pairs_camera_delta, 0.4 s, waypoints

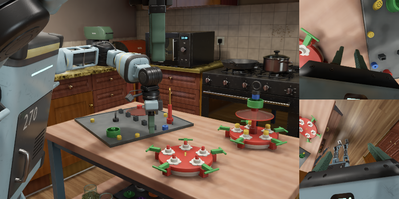R 12 -88 525, 2 97 25, 2 25 -97, 110. L 7 114 1166, 2 97 25, -6 -25 97, 34. Base. Camera 473, -2 -97 -25

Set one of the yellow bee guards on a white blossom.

R: position x=+0 y=+0 z=+0 | L: position x=-59 y=-3 z=+58 rotation rx=+0.1 ry=-6.2 rz=-1.3 | base forward=+0 left=+0 turn_left=+0.0
